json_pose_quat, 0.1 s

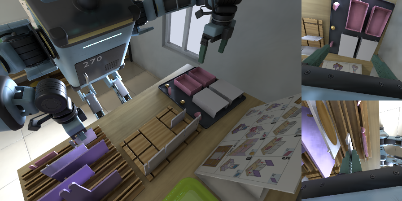R 362 -256 845, 0 0 -100, -100 0 0, 4. L 495 292 1000, 0 0 -100, 10 99 0, 110. Base. Camera 746 -237 1322, -53 43 -73, 66 75 -4
{"right": {"position": [0.362, -0.256, 0.845], "rotation": [0.001, -0.707, 0.707, 0.000], "gripper": 0.004}, "left": {"position": [0.495, 0.292, 1.000], "rotation": [0.000, 0.051, 0.999, -0.002], "gripper": 0.110}, "base": [0.000, 0.000, 0.000]}

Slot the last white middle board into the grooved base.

{"right": {"position": [0.369, -0.227, 0.855], "rotation": [-0.001, -0.707, 0.707, 0.000], "gripper": 0.000}, "left": {"position": [0.495, 0.292, 0.999]}}
